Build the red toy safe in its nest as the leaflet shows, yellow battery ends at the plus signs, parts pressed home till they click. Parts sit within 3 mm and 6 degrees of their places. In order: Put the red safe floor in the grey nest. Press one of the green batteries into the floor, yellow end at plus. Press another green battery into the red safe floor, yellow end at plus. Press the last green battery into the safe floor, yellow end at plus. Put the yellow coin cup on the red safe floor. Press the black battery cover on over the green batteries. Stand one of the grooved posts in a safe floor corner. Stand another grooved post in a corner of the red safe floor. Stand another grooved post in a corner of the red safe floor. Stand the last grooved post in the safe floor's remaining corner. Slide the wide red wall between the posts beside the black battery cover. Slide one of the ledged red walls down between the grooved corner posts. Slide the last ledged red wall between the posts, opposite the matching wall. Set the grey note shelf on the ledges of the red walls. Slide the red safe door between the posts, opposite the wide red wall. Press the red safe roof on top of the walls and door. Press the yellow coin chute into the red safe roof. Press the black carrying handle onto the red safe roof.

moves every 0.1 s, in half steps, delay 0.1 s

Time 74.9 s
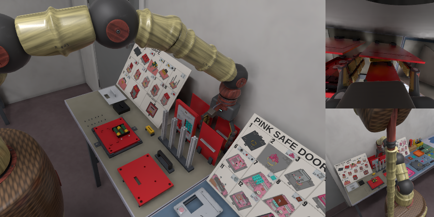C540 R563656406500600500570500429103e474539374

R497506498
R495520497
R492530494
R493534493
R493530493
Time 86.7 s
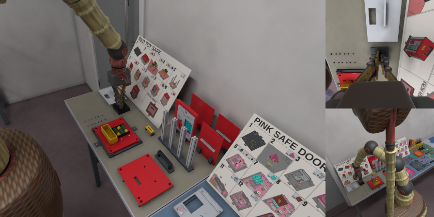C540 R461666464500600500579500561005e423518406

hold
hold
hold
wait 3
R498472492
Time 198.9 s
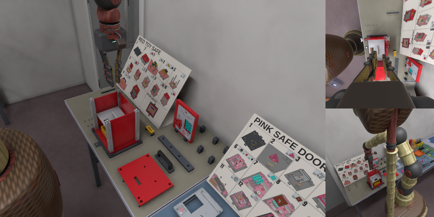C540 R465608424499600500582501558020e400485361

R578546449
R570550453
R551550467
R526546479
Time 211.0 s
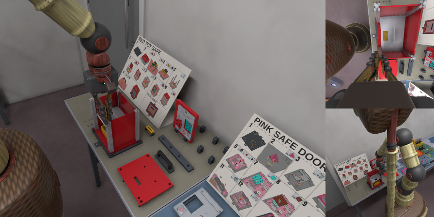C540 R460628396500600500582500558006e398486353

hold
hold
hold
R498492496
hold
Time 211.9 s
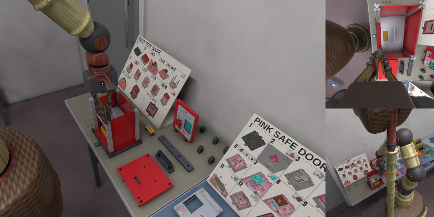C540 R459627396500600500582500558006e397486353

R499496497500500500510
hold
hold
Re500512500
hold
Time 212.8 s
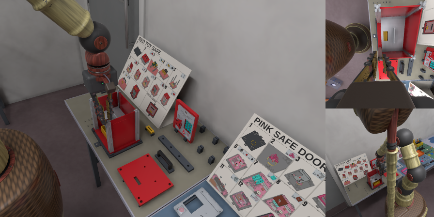C540 R459627396500600500582500558016e397486353

R499498497
R499500497
hold
hold
hold
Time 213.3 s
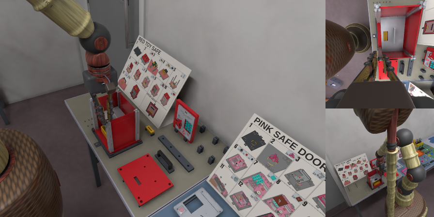C540 R459628396500600500582500558016e397486353

R498472503
R495446514
R489432541
R483434568
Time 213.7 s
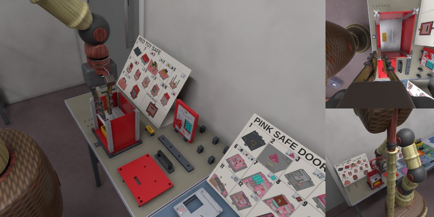C540 R459621399501600500582499558016e394485351

R481438589
R481446596501500503500
R482452594
R485458586
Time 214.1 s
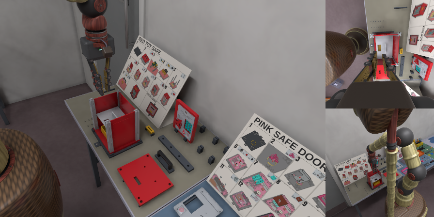C540 R455609417501600499582500557016e393483353

R488478567
R493500543
R497506519
hold
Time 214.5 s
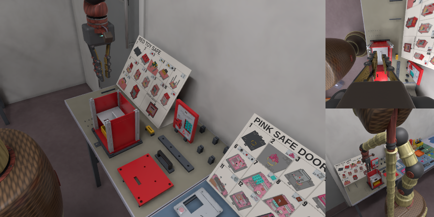C540 R453606430500600499582500557016e396484359

hold
R498498496
hold
hold
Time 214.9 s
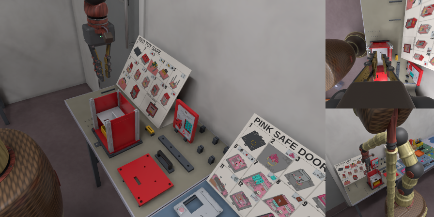C540 R453606431500600500582500557016e396484360

R521490495500500500522
R544484489
R576494484
R597510481
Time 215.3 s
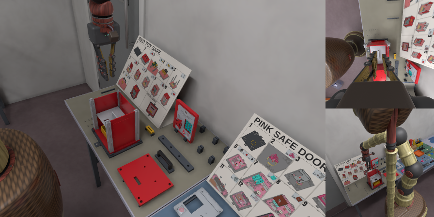C540 R459604430500600500582500558018e398484361

R607522481
R610524480
R608524479
R608522479
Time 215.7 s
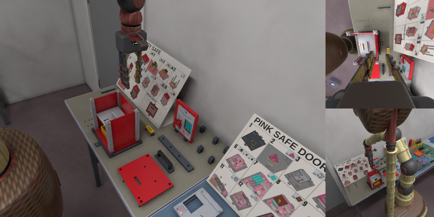C540 R482609426499600500582501557038e410488367

R609520477
R611518479
R613516480
R613516480
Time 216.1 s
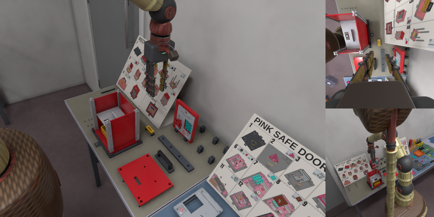C540 R505614423499600500582501557038e426495371

R610518480
R608522479
R602528482
R591534484
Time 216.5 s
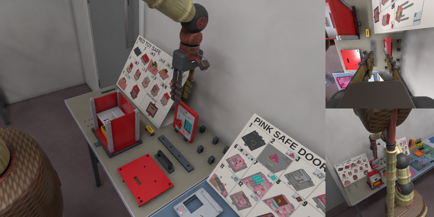C540 R531619418499600500582501557038e446507375

R560538490
R526538494
R504522498
hold
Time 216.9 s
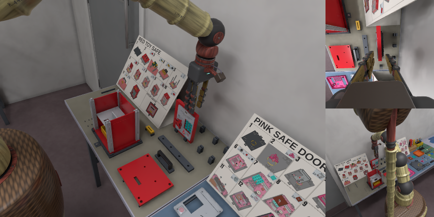C540 R539627417499600500582501557038e453513376

hold
R498498499
hold
hold
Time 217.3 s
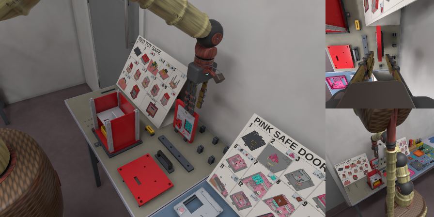C540 R539627417500600500582500557038e453513376

hold
R497496501
hold
R497498501
hold
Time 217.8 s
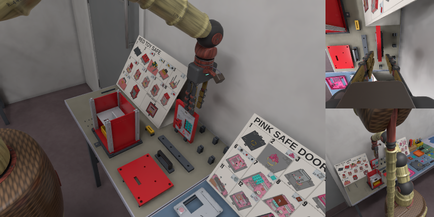C540 R539627417500600500582500557038e453513376

hold
R497508498
R497520498500498500500
R498526499
R500520500
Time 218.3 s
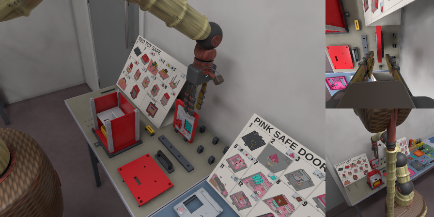C540 R539630417500600500582500558038e454514376

R498510499
hold
hold
R498494499501500498462
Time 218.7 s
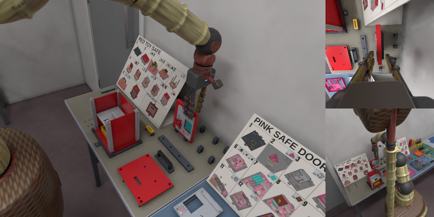C540 R539633417500600500581500558038e454516377

R498496499
hold
hold
hold
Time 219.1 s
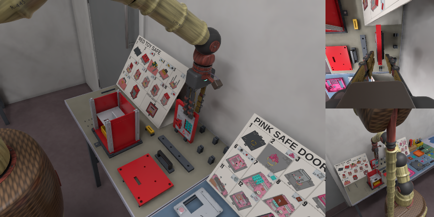C540 R539633417500600500581500558034e454515376

hold
hold
hold
hold
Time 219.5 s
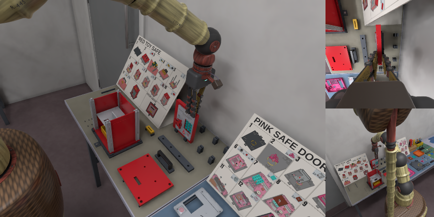C540 R539633417500600500581500558014e454515376

hold
hold
hold
hold
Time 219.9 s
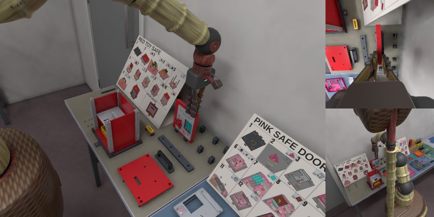C540 R539633417500600500581500558013e454515376

hold
R497494498
hold
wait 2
R498472499
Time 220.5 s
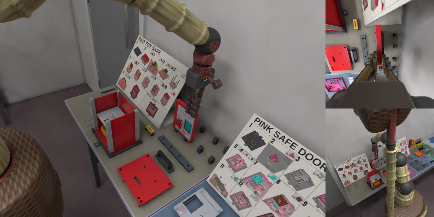C540 R539633417501600500581499558013e454515376

R497446498
R489418495
R476406489
R462400484
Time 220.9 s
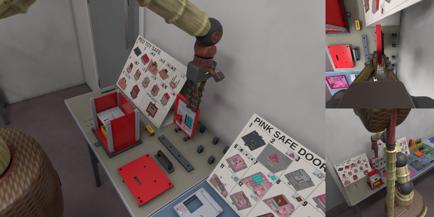C540 R538624417501600500581499558013e451511375

R448402477
R435412471
R428420468
R419430467
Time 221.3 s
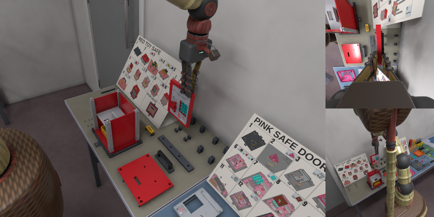C540 R529604413501600500581499558013e438499369

R415436464
R409444463
R406450461
R403456461
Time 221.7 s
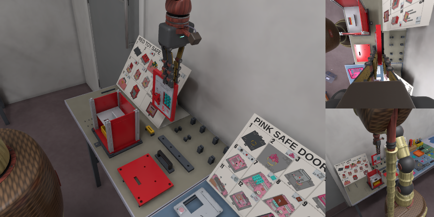C540 R511591405502600501581498558013e421488361

R402460460
R400466459
R399472461
R396480461
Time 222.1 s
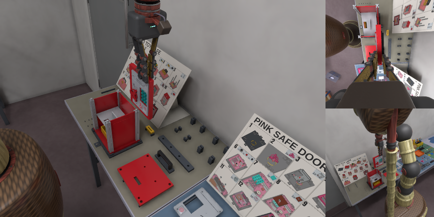C540 R491583397502600500581498558013e401481352

R395490463
R395508465
R399526470
R409550477
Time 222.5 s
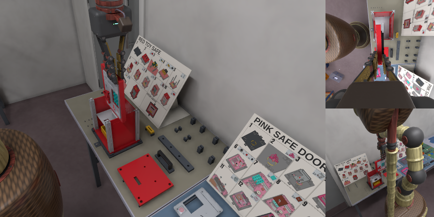C540 R470582390502600500581498558013e381479342

R424570485
R441586494
R456596501501502503500
R469600510
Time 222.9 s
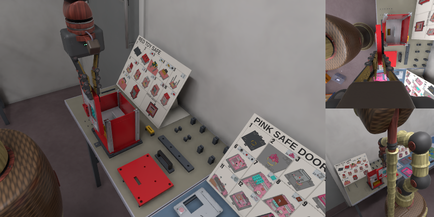C540 R453596387501600500581499558013e373481337

R479600517
R491594530
R501586542
R510560546
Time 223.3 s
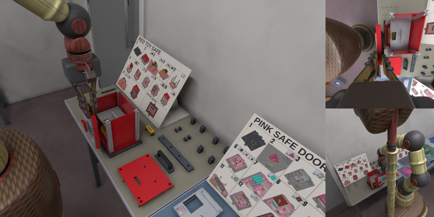C540 R449618391500600499582500557013e383483344

R514536541
R509512526
hold
Re497512498
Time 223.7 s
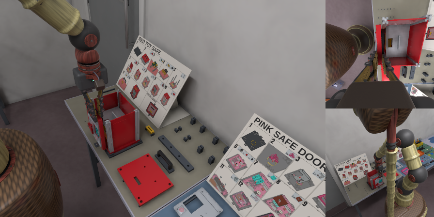C540 R451628400500600499582500558013e393486352

hold
hold
R511498505
R520500509500498500500
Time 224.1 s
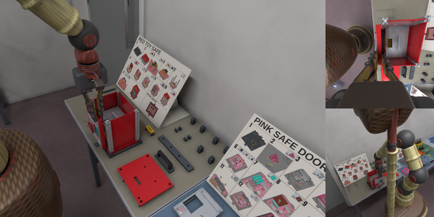C540 R451628400500600500582500558013e393486351

R520500509
R513500506
R506498502
R499500497
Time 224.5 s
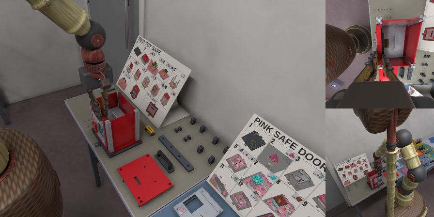C540 R455628402500600500581500558013e396487354

R498502496
R499502497
R501502498
R501502498
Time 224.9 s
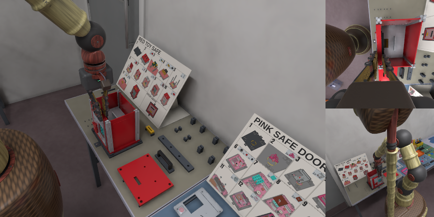C540 R455629402500600500581500558013e396487354

hold
hold
hold
hold
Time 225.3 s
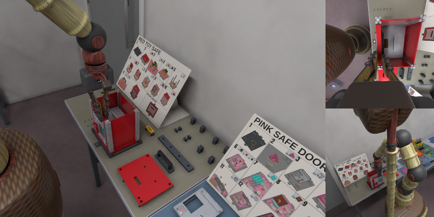C540 R455630402500600500581500558013e397488355

R499504497
R499508497
R499514497
R497520498
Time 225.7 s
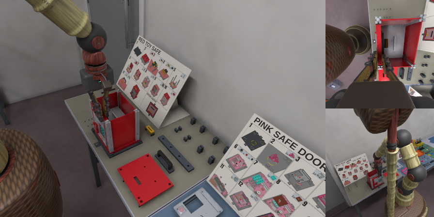C540 R455630402500600500581500558013e397488355

R497520498
hold
hold
R498508499
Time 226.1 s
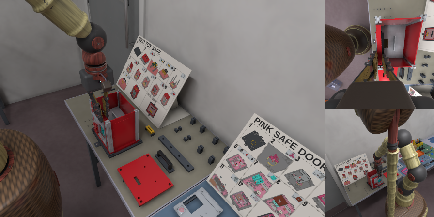C540 R455630402500600500581500558013e398488355

R498500499
R498494499
R498492499
R498492496
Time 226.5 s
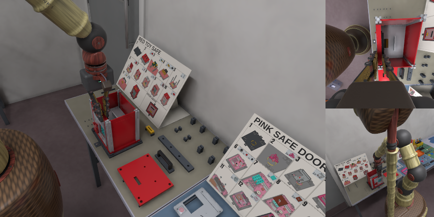C540 R455630403500600500581500558013e397488355

R498492496
hold
hold
R499496497
R499498497502500501517
